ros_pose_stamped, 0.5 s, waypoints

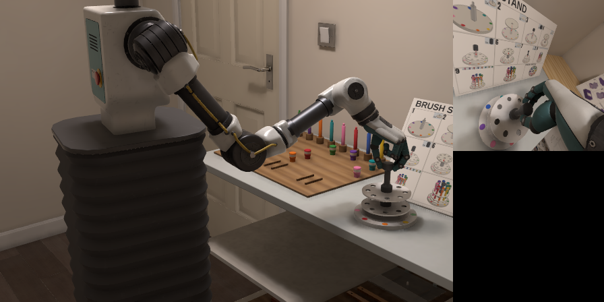R 574 -323 152, 1 1 -100, 77 -64 0, 22, tips 14 28 124, 25 64 126, 6 65 125, -10 41 58, -21 39 53. Base. Camera -415 -1450 691, 40 86 -32, 90 -43 -3
pose: {position: {x: 0.5741, y: -0.3226, z: 0.1520}, orientation: {x: -0.905, y: -0.424, z: -0.005, w: 0.003}}
gripper: {position: 0.0217}
thumb: {thumb_x: 0.0145, thumb_y: 0.0277, thumb_z: 0.1240}
index: {index_x: 0.0247, index_y: 0.0641, index_z: 0.1256}
middle: {middle_x: 0.0065, middle_y: 0.0648, middle_z: 0.1253}
ring: {ring_x: -0.0096, ring_y: 0.0405, ring_z: 0.0584}
little: {little_x: -0.0211, little_y: 0.0393, little_z: 0.0532}
base: {forward: 0.0000, left: 0.0000, turn_left: 0.000}

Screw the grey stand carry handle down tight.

pose: {position: {x: 0.5742, y: -0.3221, z: 0.1517}, orientation: {x: -0.996, y: 0.084, z: 0.000, w: 0.002}}
gripper: {position: 0.0072}
thumb: {thumb_x: 0.0174, thumb_y: 0.0478, thumb_z: 0.1173}
index: {index_x: 0.0223, index_y: 0.0517, index_z: 0.1218}
middle: {middle_x: 0.0055, middle_y: 0.0548, middle_z: 0.1207}
ring: {ring_x: -0.0106, ring_y: 0.0423, ring_z: 0.0559}
little: {little_x: -0.0211, little_y: 0.0403, little_z: 0.0512}
base: {forward: 0.0000, left: -0.0001, turn_left: 0.000}
